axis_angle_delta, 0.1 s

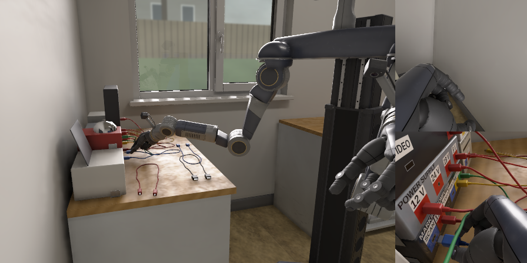R 425 -708 801, 63 -33 -70, -43 -90 4, 5, tips 15 33 125, 16 61 126, 7 45 62, -11 43 56, -22 42 51. L 526 265 995, 56 -47 -68, -65 -76 -1, 18, tips 15 -24 124, 15 -71 125, 6 -43 74, -10 -40 66, -21 -39 60. Base. Camera 915 418 1175, -59 -77 -23, -79 61 0

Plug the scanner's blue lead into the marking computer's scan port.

right position: 0.4 -0.1 0.1; rotation: -0.77 0.52 -0.37 1.0; gripper: 0.0; thumb: 0.2 1.6 -0.5; index: 0.2 -1.6 -0.5; middle: 0.0 0.0 0.0; ring: 0.0 -0.1 0.0; little: 0.0 0.0 0.0
left position: 0.0 0.0 0.0; gripper: 1.9; thumb: 0.0 0.0 0.0; index: 0.0 0.0 0.0; middle: 0.0 0.0 0.0; ring: 0.0 0.0 -0.1; little: 0.0 0.0 0.0
base: 0.0 0.0 0.0
